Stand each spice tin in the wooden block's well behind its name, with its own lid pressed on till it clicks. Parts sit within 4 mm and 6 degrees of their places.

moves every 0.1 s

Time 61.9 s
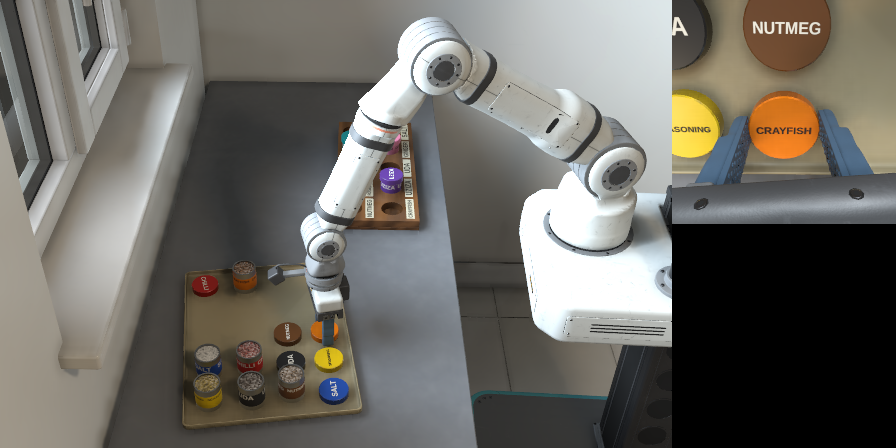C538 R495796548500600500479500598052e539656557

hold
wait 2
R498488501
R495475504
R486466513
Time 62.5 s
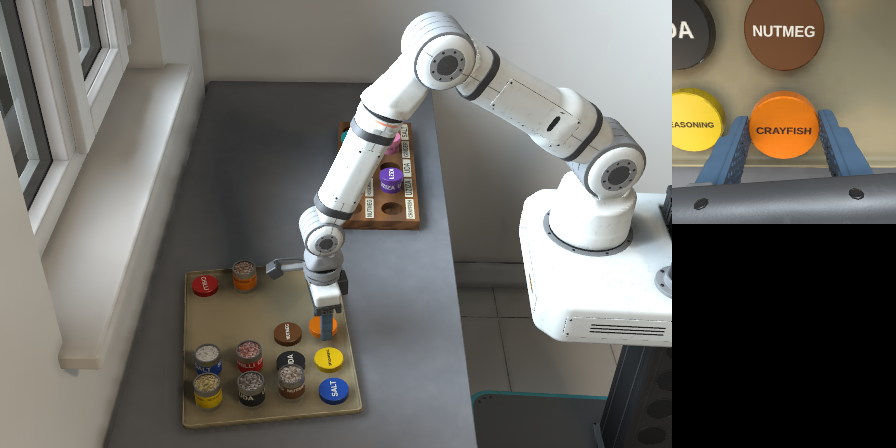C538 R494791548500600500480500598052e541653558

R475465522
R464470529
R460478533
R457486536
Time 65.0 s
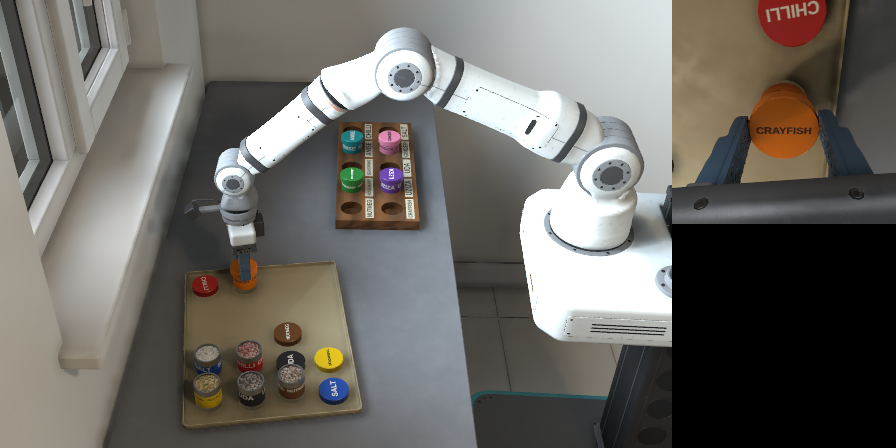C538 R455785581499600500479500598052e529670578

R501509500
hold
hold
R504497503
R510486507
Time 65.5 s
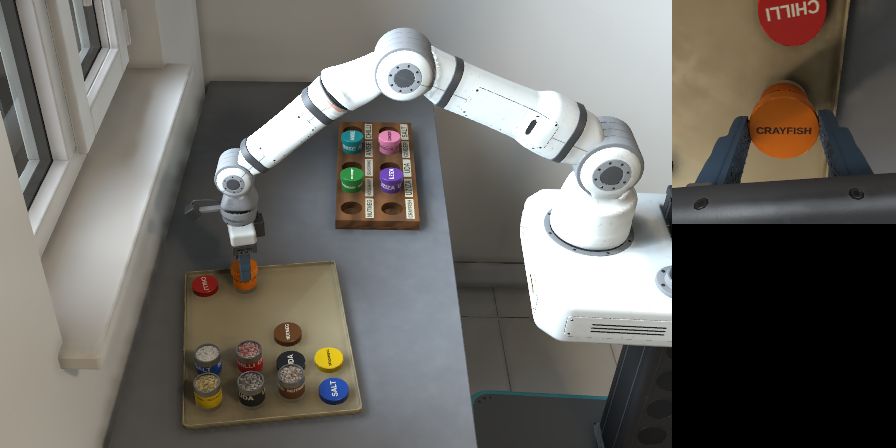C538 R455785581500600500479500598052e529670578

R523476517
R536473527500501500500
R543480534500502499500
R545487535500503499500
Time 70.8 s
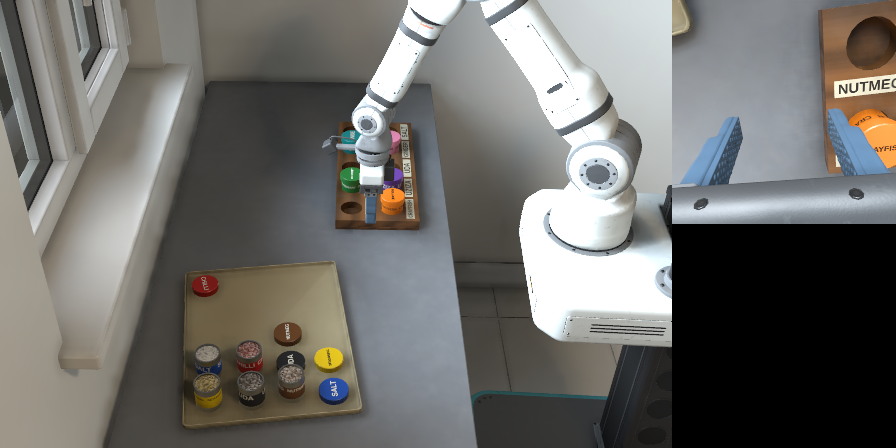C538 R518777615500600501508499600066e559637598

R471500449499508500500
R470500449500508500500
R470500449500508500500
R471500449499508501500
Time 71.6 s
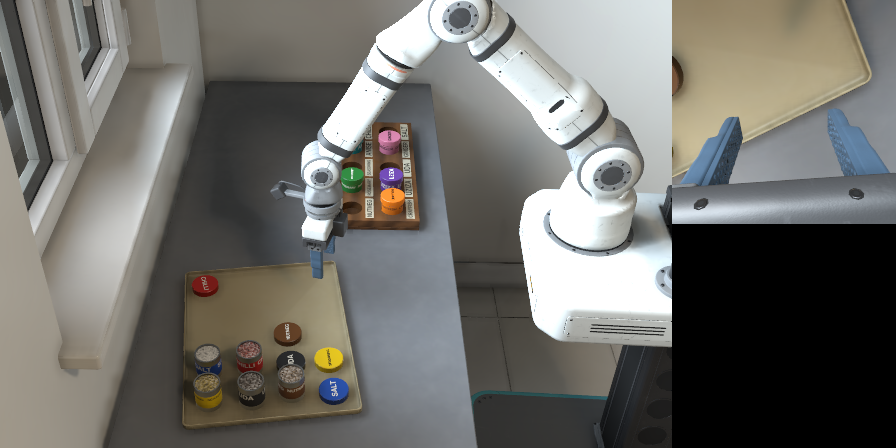C538 R493777572501600501531499595066e548644573

R471506450499508501500
R472512452500508500500
R474518455500507500500
R480522465499506501500
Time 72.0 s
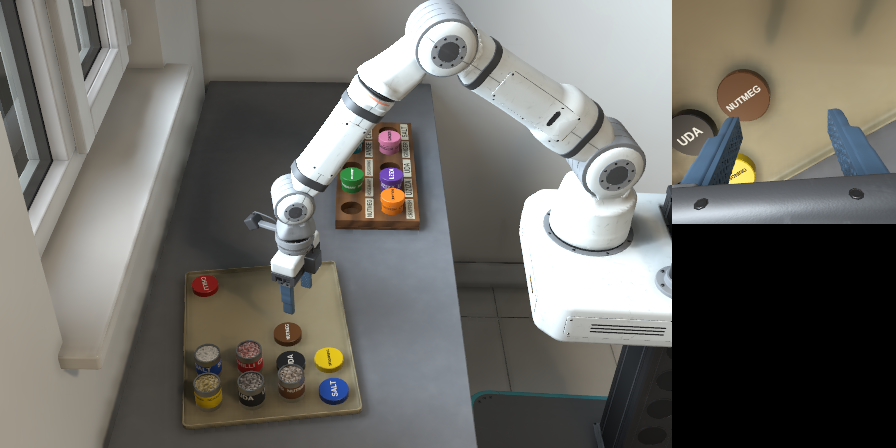C538 R482782552501600501542499591066e541653561

R487523477499505501500
R494519490499504501500
R497514496
R499507500500501500500
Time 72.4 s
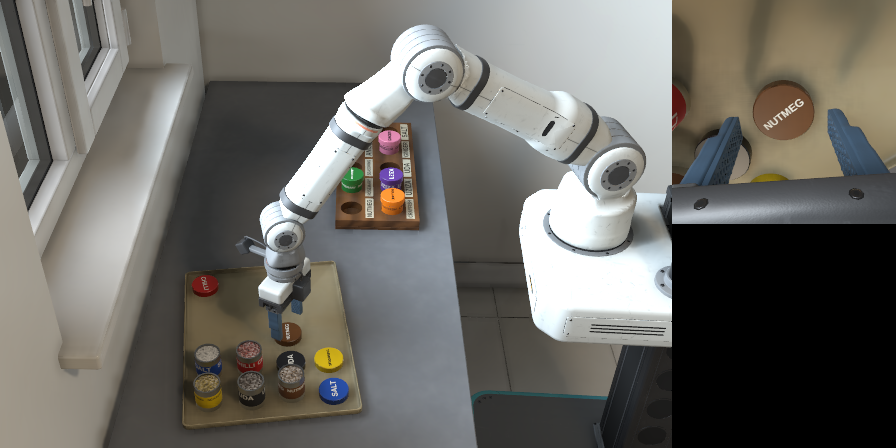C538 R478789546500600500547500588066e536660558

hold
hold
R501499500
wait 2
R500507501
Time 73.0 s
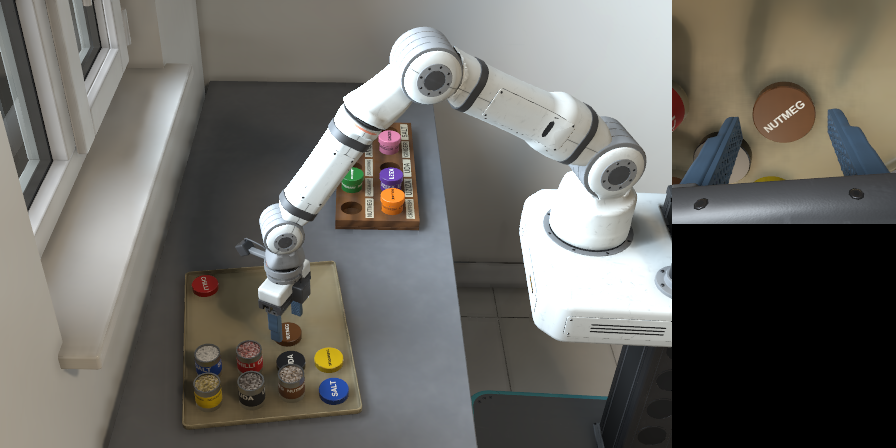C538 R478790546500600500547500588066e536660557

R500514501
R500515500
R500510500500500500460
R500505500500500501460
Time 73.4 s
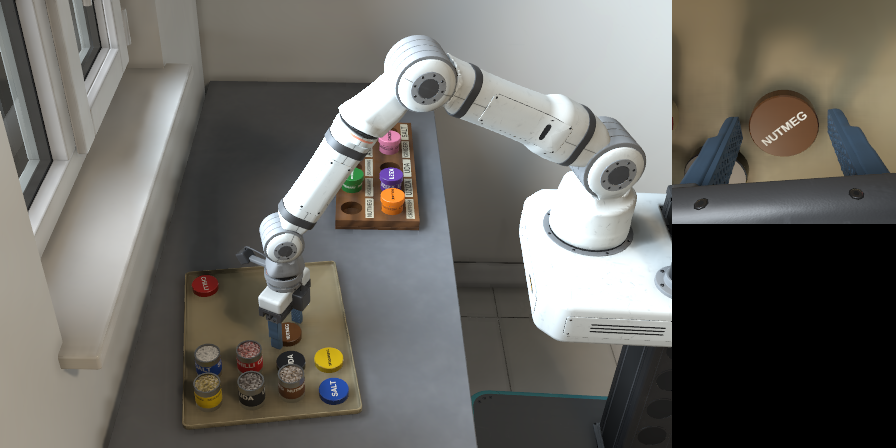C538 R478796546500600500547500588066e534664557

R500503500500500501460
hold
hold
hold
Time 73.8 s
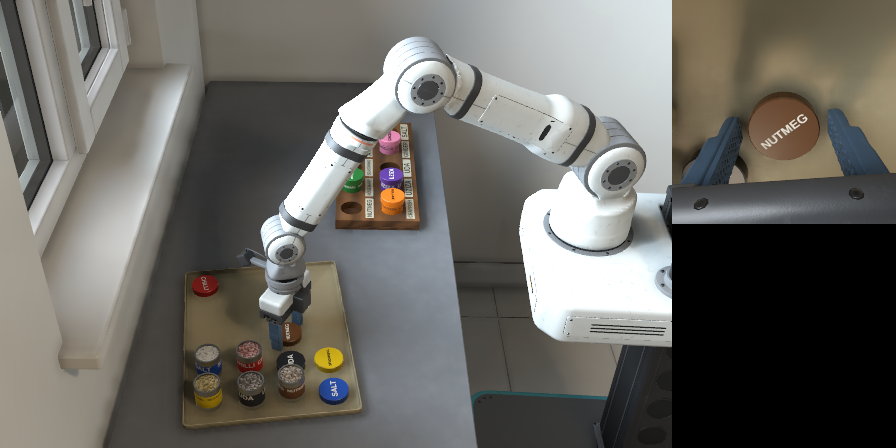C538 R478797546500600500547500588062e534664557

R500499500500500500460
R500499500500500500460
R500500500500500500490
R500500500500500500490
R500500500500500500490
hold
R500498500
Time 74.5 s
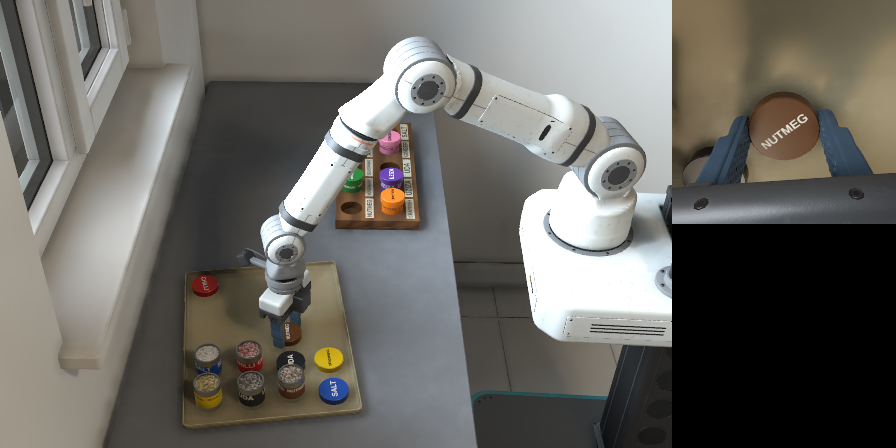C538 R478796546500600500547500588052e534664557

R501487498
R501475494
R502465483
R503462470
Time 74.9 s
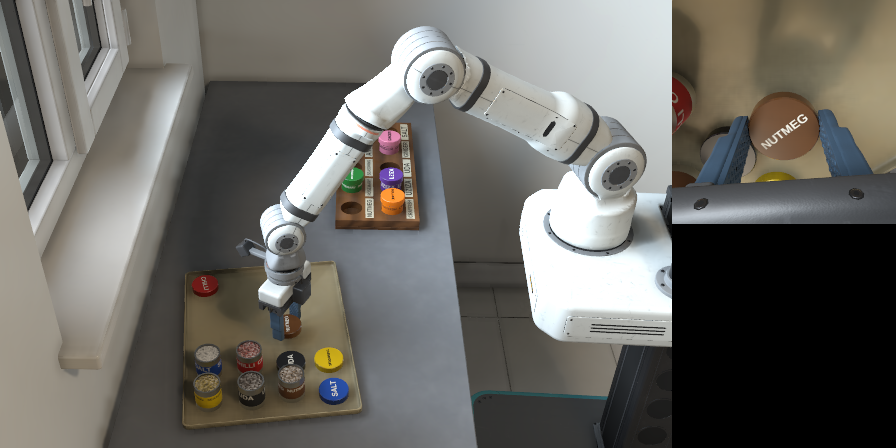C538 R478790544499600500548500588052e537659556

R504468456
R505478448
R505488447
R505494450
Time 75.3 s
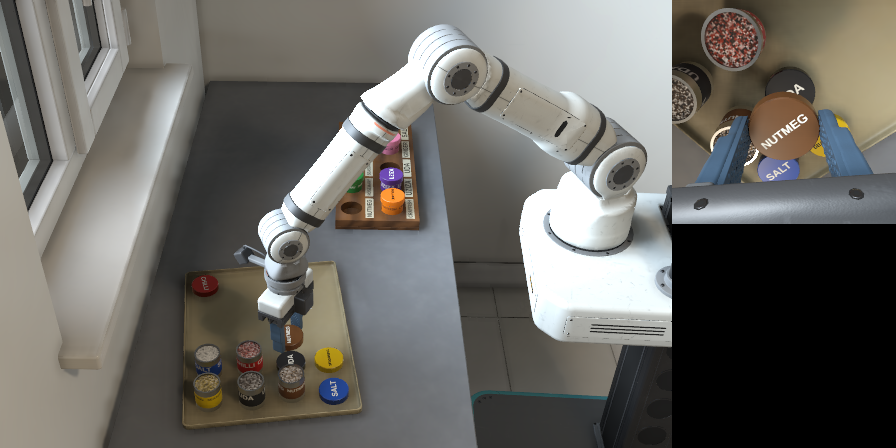C538 R480777523500600501547500588052e543655546

R504498462
R503500474
R501500485
R501500492
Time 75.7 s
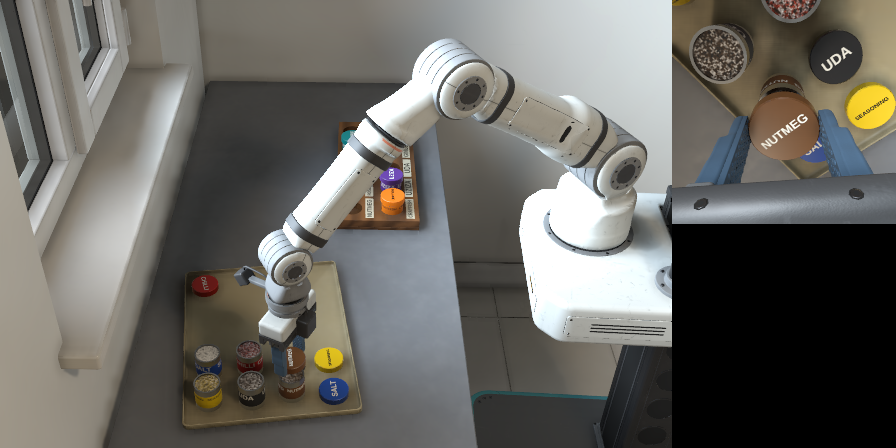C538 R481777511500600500547500588052e544657539

hold
hold
hold
R500507502
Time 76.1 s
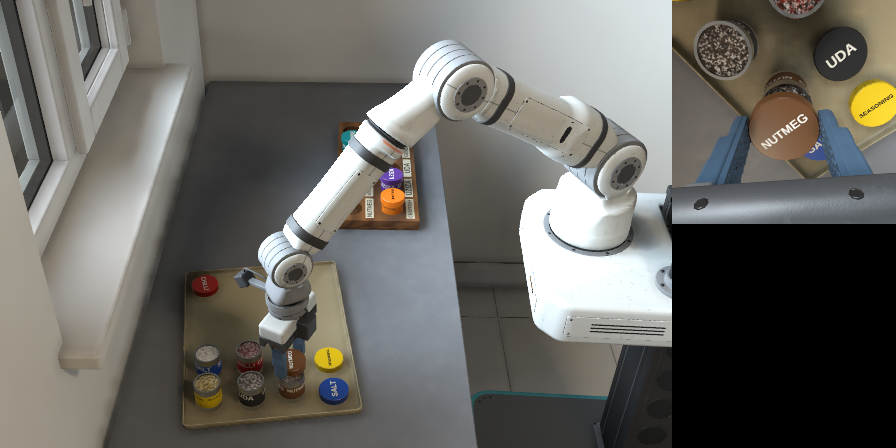C538 R481777510500600500547500588052e544657539

R500514503
R500517503
R500514501
R500510500
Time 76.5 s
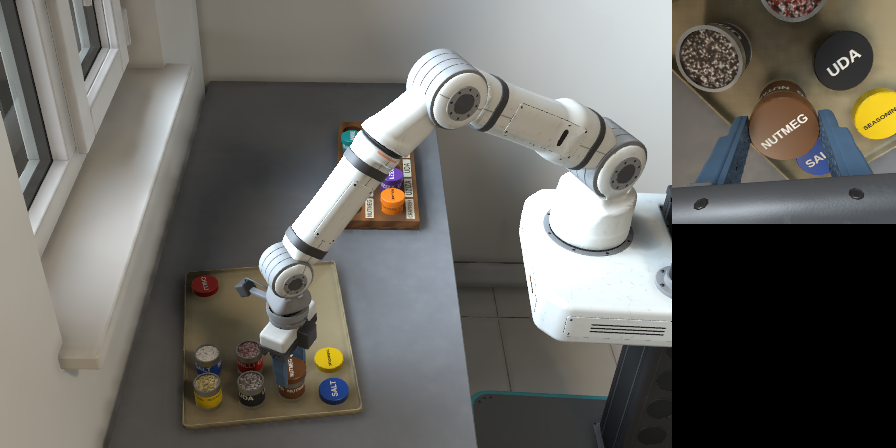C538 R481784511500600500547500588052e542660539

R500508500
R500507500
R501507500
R501506500
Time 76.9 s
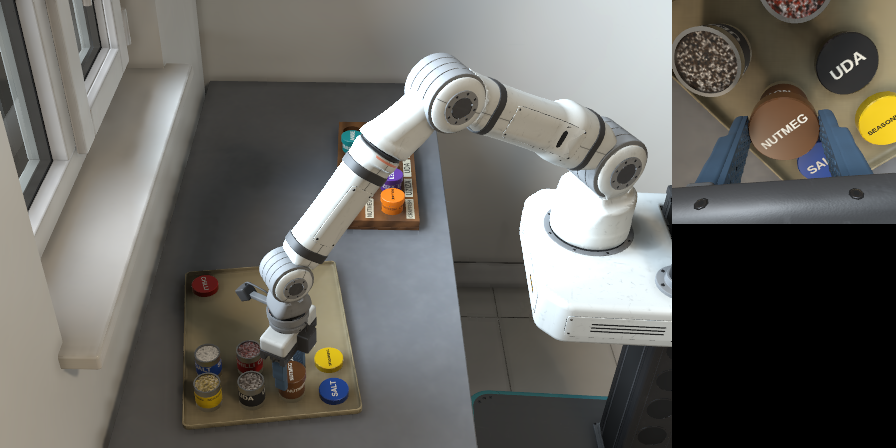C538 R481785511500600500547500588052e541662538

R501508500
hold
hold
R500495501
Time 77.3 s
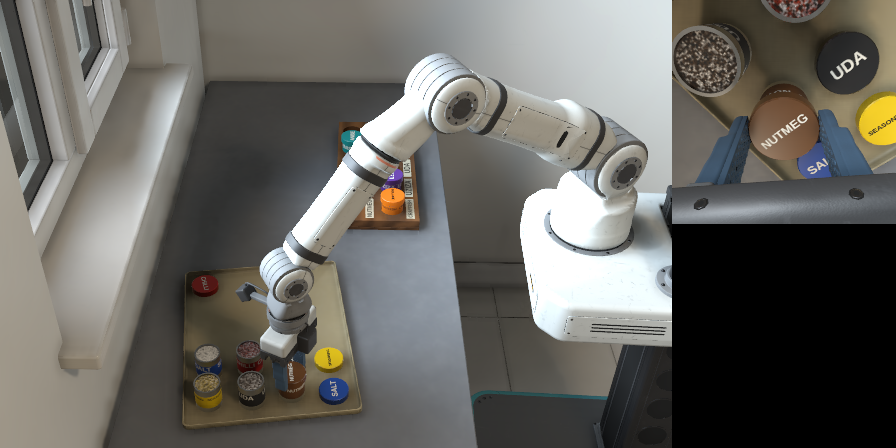C538 R481786511500600500547500588052e541662538

R501482504
R503472513
R507471526
R509481541500501500500
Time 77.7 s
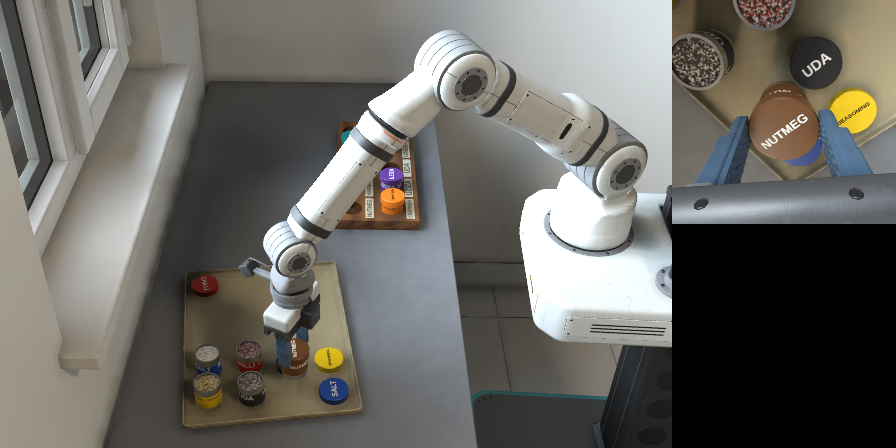C538 R483776518499600500547500588052e545654542

R511491551500502499500
R512497557500502499500
R513499558500502500500
R513499557500502500500
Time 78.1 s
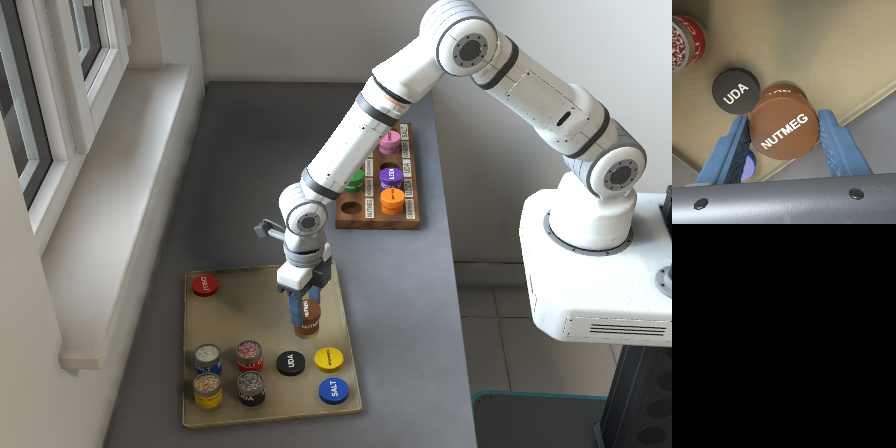C538 R488775542500600499550501587052e547647555

R513499557501502500500
R513500557501502500500
R513500557
R513499558500502499500
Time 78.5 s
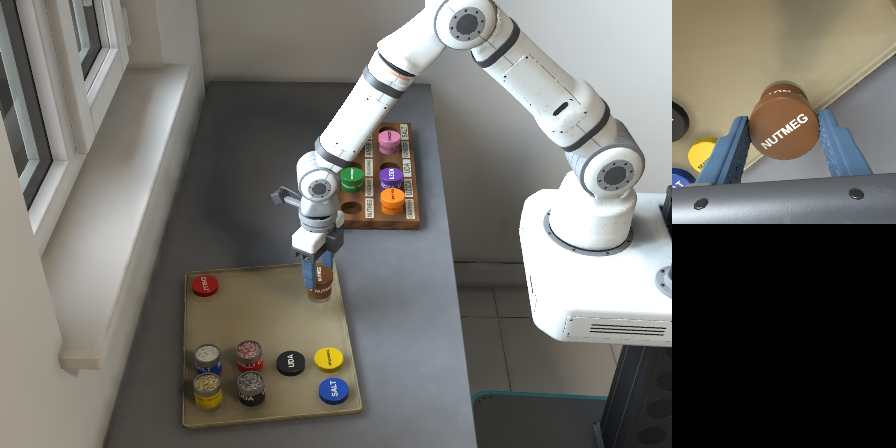C538 R493775566500600499552501585052e549642568

R512499558
R512500557501502500500
R512500557501502500500
R513499557501502500500
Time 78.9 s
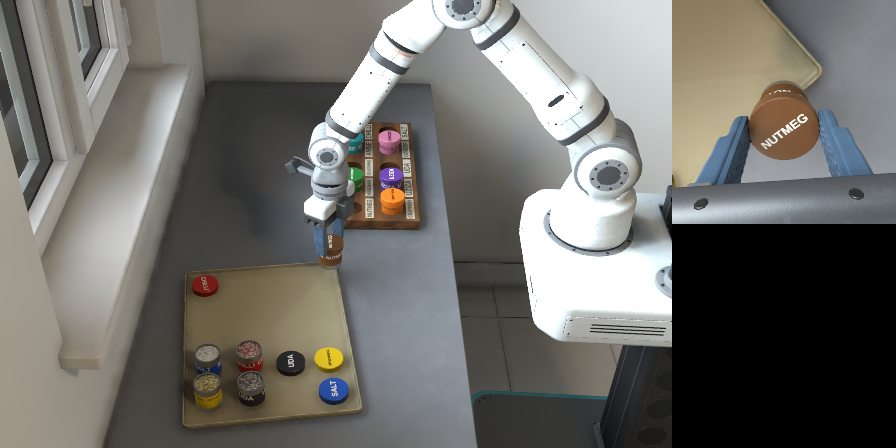C538 R498775590500600500554500584052e551640581

R513499557500502500500
R513499557500502500500
R512500557
R512500558501502500500
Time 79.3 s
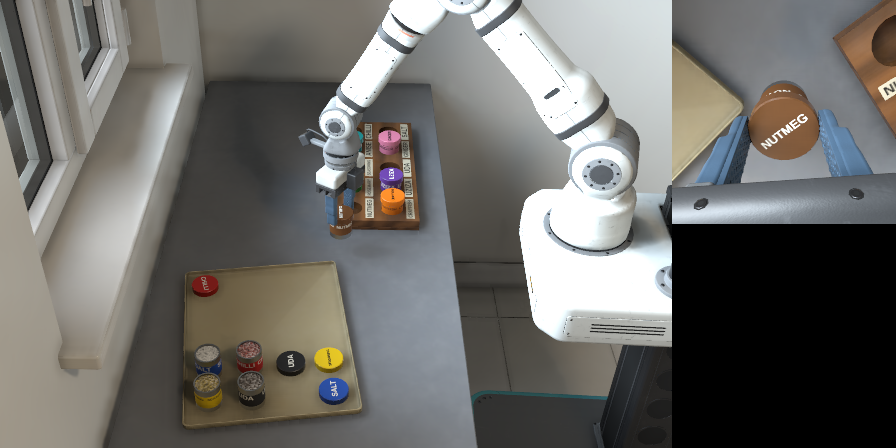C538 R504775614500600499556501583052e554640595

R512500557
R511499553501502500500
R510499547500502499500
R508500536500502499500
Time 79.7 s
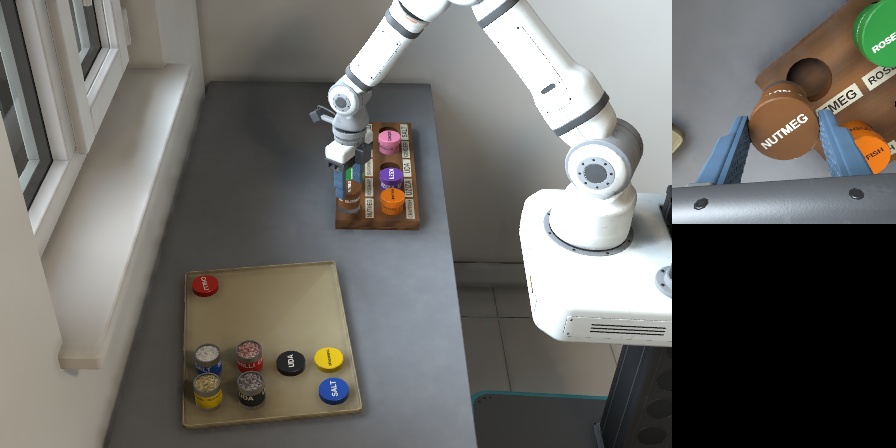C538 R508775635500600499559501581052e558642607

R505500524
R503499513
R502499506
hold
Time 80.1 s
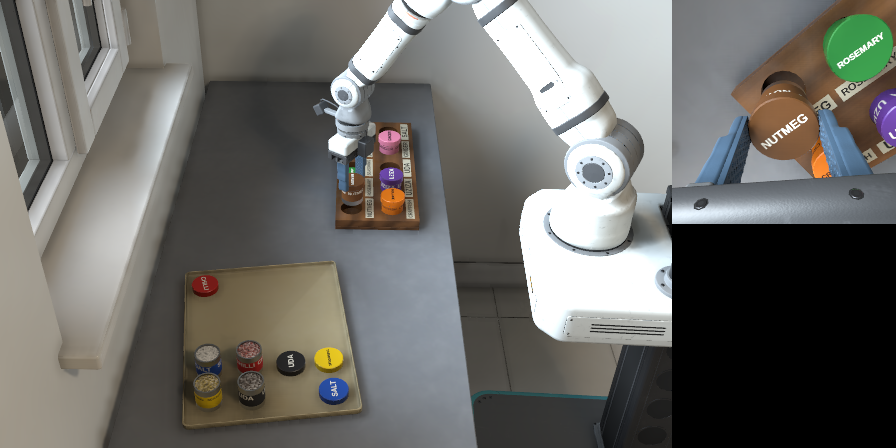C538 R510775640500600500559500580052e559643611

hold
R500500500
hold
R500501500
R500506500
R499511501
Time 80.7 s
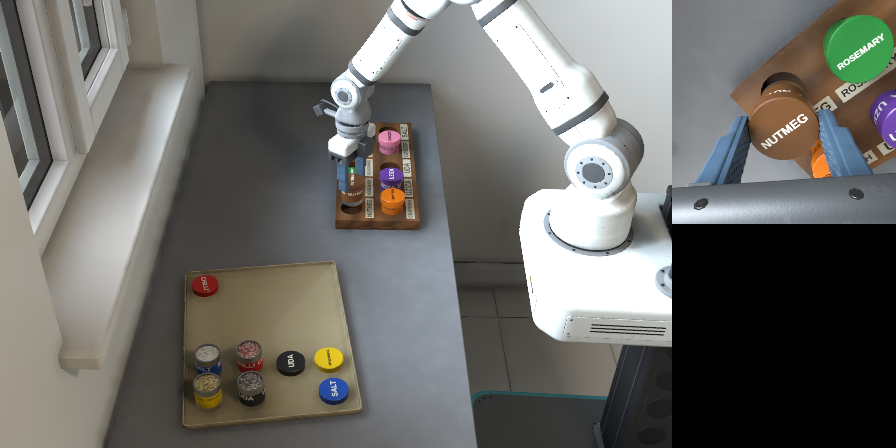C538 R510776640500600500559500580052e558644611

R500513501
R500512500
R500512500501501501500
R500512500
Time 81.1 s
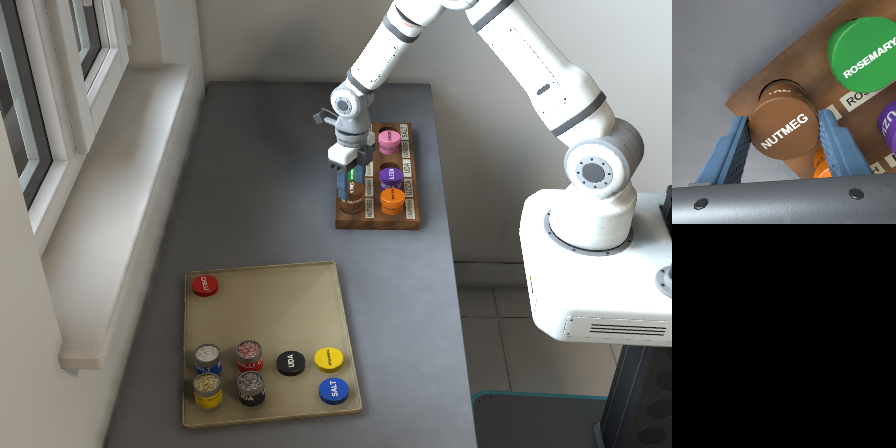C538 R509781641500600500560500580052e555647613

R500510500500500500500
R500508499
hold
R500501500
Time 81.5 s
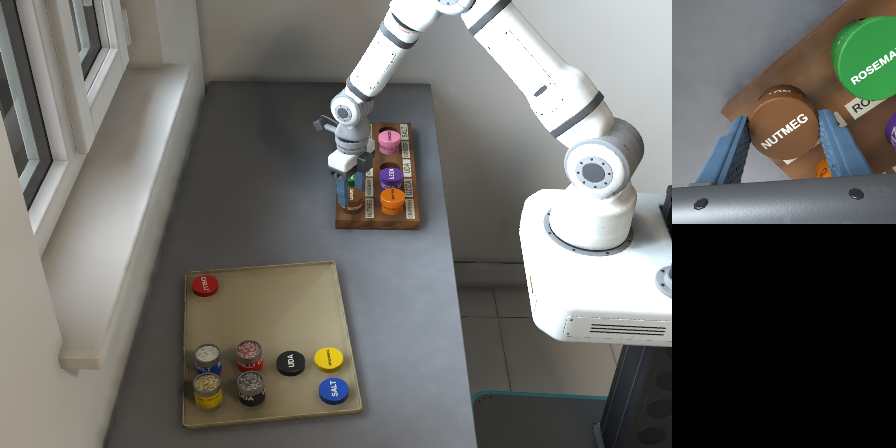C538 R509785641500600500560500580052e554649614

hold
hold
R500500500500500500514
hold
hold
